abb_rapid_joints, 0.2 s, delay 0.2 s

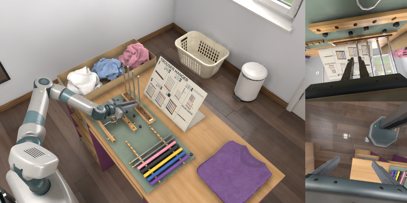R joints 31 109 -9 125 -63 99 -150, 331 -505 313, 0 0 -100, 0 100 0, 128. L joints 77 64 -99 124 3 -59 93, 697 337 127, 92 0 -40, 0 100 -1, 17. Torso joints 658. Base. Camera 143 -552 1442, 39 49 -78, 79 -62 0
T_ROB_R: MoveAbsJ [30.7,109.0,-8.6,124.6,-63.0,98.9,-149.8], vmax, fine, tool0;
T_ROB_R: g_MoveTo 128.0;
T_ROB_L: MoveAbsJ [77.3,64.2,-99.0,123.9,3.3,-59.1,92.6], vmax, fine, tool0;
T_ROB_L: g_MoveTo 17.5;
Set_torso [657.5];
Set_base [0.0,0.0,0.0];

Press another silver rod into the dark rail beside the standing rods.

T_ROB_R: MoveAbsJ [30.6,109.0,-8.4,124.6,-63.0,99.0,-149.7], vmax, fine, tool0;
T_ROB_L: MoveAbsJ [86.6,56.7,-100.2,126.1,33.1,-69.0,83.8], vmax, fine, tool0;
Set_base [0.1,0.0,0.0];
